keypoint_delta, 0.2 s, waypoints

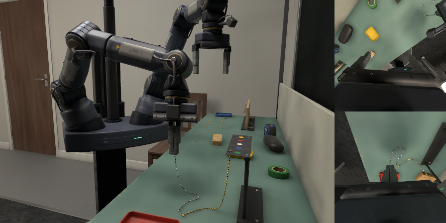R 17 207 605, -6 97 -24, 98 0 -22, 1. L 150 5 840, 0 100 0, -91 0 -42, 110. Camera 328, 0 17 99, 100 0 0

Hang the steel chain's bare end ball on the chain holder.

R507481517515488460507488469 L500500500500500500500500500
